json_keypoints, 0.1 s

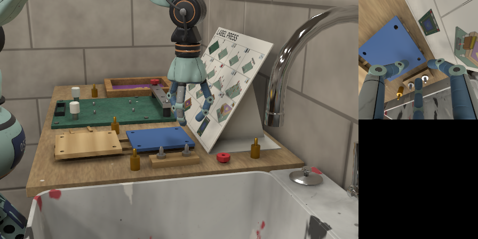R 490 -231 86, 0 1 -100, 50 -87 -1, 44, tips 0 -30 147, 26 14 146, -26 16 146. Base. Camera 266 -1184 391, 20 93 -30, 98 -21 1
{"arm": {"points": [490.2, -232.1, 206.4, 473.8, -203.7, 86.6, 505.5, -259.3, 86.2], "thumb": [0.0, -30.1, 146.9], "index": [26.3, 14.5, 146.1], "middle": [-25.6, 15.5, 146.5]}, "base": [0.0, 0.0, 0.000]}

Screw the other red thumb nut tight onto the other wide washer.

{"arm": {"points": [507.2, -285.4, 195.4, 485.4, -262.6, 75.3, 529.8, -308.2, 75.4], "thumb": [0.0, -30.0, 146.9], "index": [26.7, 15.0, 146.3], "middle": [-25.1, 15.1, 146.7]}}
